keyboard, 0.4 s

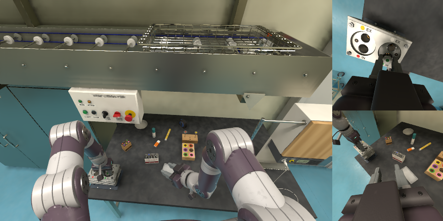R 7 693 357, -62 54 57, 68 1 73, 40. L -340 833 408, -1 100 3, 100 1 10, 27. Base. Camera 957, 0 66 75, 100 0 0

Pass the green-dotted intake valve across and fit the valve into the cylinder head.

L> f3 z15
